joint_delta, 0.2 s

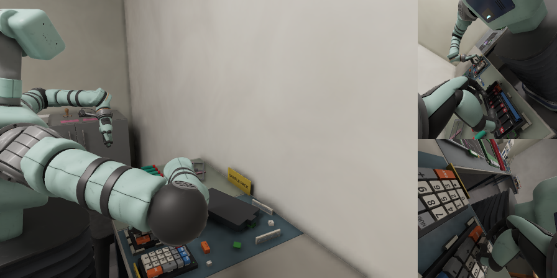R joints 50 80 -56 127 144 -93 -96, 289 -224 835, 6 30 -95, -98 21 0, 5, tips 15 26 90, 15 50 92, 5 37 54. L joints 56 86 -39 128 141 -77 -25, 361 198 955, 0 0 -100, 14 99 0, 17, tips 14 -19 91, 14 -60 92, 5 -37 62. Torso joints 197. Base. Camera 22 -784 1297, 64 71 -30, 75 -67 2

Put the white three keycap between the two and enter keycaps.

R500496498497498496498495t500503499i501497498m500500500 L500500500500500500500501t500501500i499500501m500500500 B500500500
